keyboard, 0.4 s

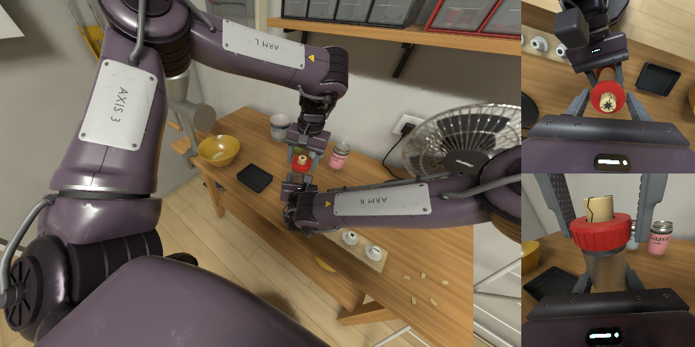R 132 465 422, 14 26 96, 99 0 -15, 51. L 130 381 405, 0 100 0, -88 0 48, 68. Base. Camera 570, 0 73 69, 100 0 0

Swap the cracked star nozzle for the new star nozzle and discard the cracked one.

R> x13 L> d1 w1 e47
